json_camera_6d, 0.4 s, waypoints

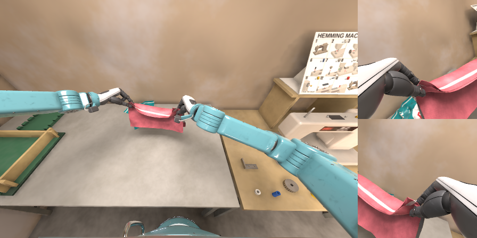R -3 -36 552, -45 32 83, 4 -92 38, 0, tips 13 42 126, 16 57 127, 7 45 63. L -239 -69 581, 51 43 75, -28 90 -32, 0, tips 15 -43 126, 18 -59 127, 6 -45 63. Base. Head 0 46. Camera 610, 0 -70 -72
{"right": {"position": [-0.003, -0.036, 0.552], "rotation": [-0.893, -0.208, -0.398, 0.044, -0.923, 0.383], "gripper": 0.000, "thumb": [0.013, 0.042, 0.126], "index": [0.016, 0.057, 0.127], "middle": [0.007, 0.045, 0.063]}, "left": {"position": [-0.239, -0.069, 0.581], "rotation": [0.811, 0.043, -0.584, -0.281, 0.904, -0.322], "gripper": 0.000, "thumb": [0.015, -0.043, 0.126], "index": [0.018, -0.059, 0.127], "middle": [0.006, -0.045, 0.063]}, "base": [0.000, 0.000, 0.000], "head": [0.002, 0.801]}

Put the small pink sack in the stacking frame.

{"right": {"position": [-0.061, -0.065, 0.577], "rotation": [-0.943, -0.285, -0.171, 0.222, -0.923, 0.314], "gripper": 0.000, "thumb": [0.016, 0.059, 0.120], "index": [0.019, 0.037, 0.120], "middle": [0.007, 0.045, 0.063]}, "left": {"position": [-0.293, -0.115, 0.621], "rotation": [0.881, 0.107, -0.461, -0.266, 0.918, -0.295], "gripper": 0.000, "thumb": [0.017, -0.061, 0.119], "index": [0.019, -0.039, 0.120], "middle": [0.006, -0.045, 0.063]}, "base": [0.000, 0.000, 0.000], "head": [0.005, 0.800]}
